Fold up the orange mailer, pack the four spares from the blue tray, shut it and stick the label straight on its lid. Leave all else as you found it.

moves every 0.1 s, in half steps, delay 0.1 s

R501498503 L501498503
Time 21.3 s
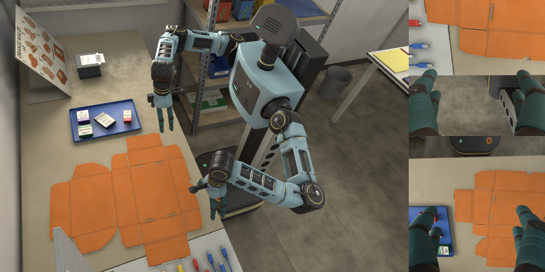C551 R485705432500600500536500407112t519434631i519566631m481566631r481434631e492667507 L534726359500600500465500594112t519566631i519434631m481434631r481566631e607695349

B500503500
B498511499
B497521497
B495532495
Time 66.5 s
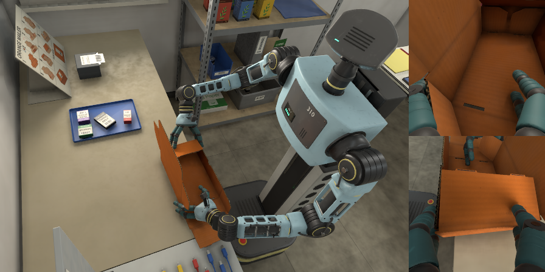C551 R511743428508565425407477471111t519435632i519562633m481566631r481433631e576705501 L518753369445550567579504561104t519560631i519439631m481440631r481562630e623717339

Ri500508496 Lr500471504
Rt499501501 Lr500470504
Ri500502499 Li500502501
Rt499500500i500500501 Lr500469504
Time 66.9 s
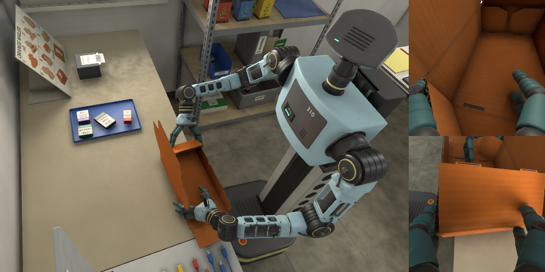C551 R511743428508565425407478471112t518435632i519571628m481566631r481434631e576705501 L518753369445550567579504561105t519560631i519439631m481440631r481562630e623717339

Ri500498501
Ri500497502 Li500503501
R501508498502498501500i500496501 Lr500468504
R504510498506496501500i500495502
R505510496519496504500i500495502
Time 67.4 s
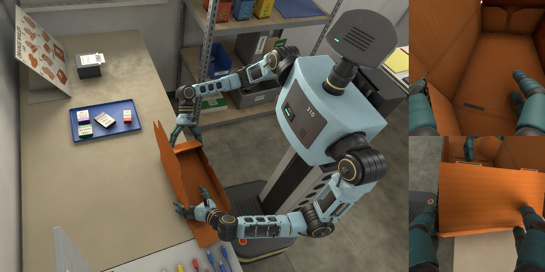C551 R511744428508565425407477471112t518434631i519571629m481566631r481434631e576705501 L518753369445550567579504561105t519560631i519439631m481440631r481562630e623717339

R503508495531498506500t500500501i500494503r500503502 Lr500467504
R503506495542502508500t501500500i500493503 Li500504501
R502504492546502508500i500492503
R502502492548504509500i500491504 Lr500467504
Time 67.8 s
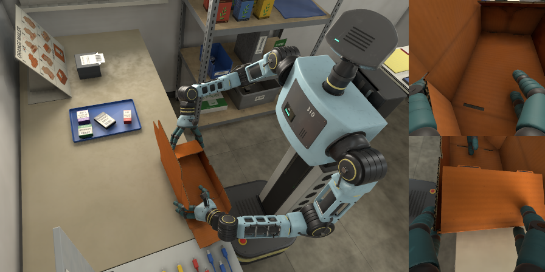C551 R512744428505577437408479467112t518433631i519571629m481566631r481436632e574704502 L518753369445550567579504561104t519560631i519439631m481440631r481562631e623717339

R501502491548504509500i500490504r500499499 Lr500466504
R502504492548502509500t500502501i500489505r500498499
R501506494548500509500i500488504
R501506494548500509500i500488504r500498499 Lr500466503
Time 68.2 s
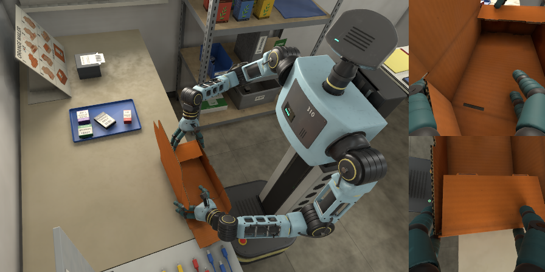C551 R512745427499591459409482464112t519433631i519570630m481566631r481435632e569702501 L518753369446550567579504561104t519560631i519440631m481440631r481561631e623717339

R501508494550500510500i500488504
R501508494551500509500t500502501i500487504 Li500503502
R501510494549502508500t500502501i500487505 Lr500466503
R502508497540502498500
